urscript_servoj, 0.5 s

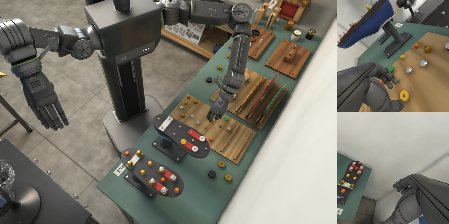R joints 6 122 25 100 -65 76 -158, 433 -367 476, 0 0 -100, 100 0 0, 81, tips 13 -10 103, 18 89 104, 3 90 105, -11 90 102, -24 88 86. L joints 90 60 -114 104 109 -34 -40, 482 201 55, 0 0 -100, -37 93 0, 31, tips 13 -18 104, 20 -61 105, 5 -61 105, -8 -34 55, -18 -33 50. Torso joints 662. Base. Camera 891 -315 1015, -47 30 -83, 52 85 2
servoj([0.0964, 2.1267, 0.4359, 1.7490, -1.1299, 1.3231, -2.7499]) # right
rq_move(0) # right
set_thumb([0.013, -0.010, 0.103]) # right
set_index([0.018, 0.089, 0.104]) # right
set_middle([0.003, 0.090, 0.105]) # right
set_ring([-0.011, 0.090, 0.102]) # right
set_little([-0.024, 0.088, 0.086]) # right
servoj([1.5763, 1.0462, -1.9971, 1.8084, 1.9014, -0.5980, -0.6947]) # left
rq_move(158) # left
set_thumb([0.013, -0.018, 0.104]) # left
set_index([0.020, -0.061, 0.105]) # left
set_middle([0.005, -0.061, 0.105]) # left
set_ring([-0.008, -0.034, 0.055]) # left
set_little([-0.018, -0.033, 0.050]) # left
set_torso([0.662])
set_base([0.000, 0.000, 0.0000])

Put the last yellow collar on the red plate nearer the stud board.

servoj([1.4972, 1.0167, -1.9936, 1.7617, 1.8967, -0.5446, -0.7342]) # left
set_base([0.000, 0.000, 0.0001])
